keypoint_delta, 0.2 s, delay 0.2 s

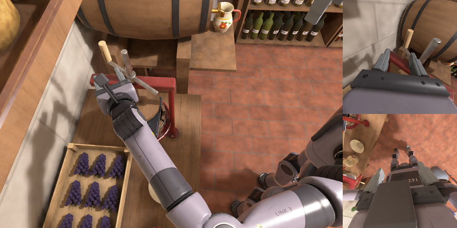R 353 345 466, 0 100 0, 76 0 65, 94. L -193 506 394, -44 27 86, 89 0 46, 53. Camera 987, -2 88 47, 100 2 0

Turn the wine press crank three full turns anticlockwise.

R500500500500501501500501501 L456514556540470509531470533
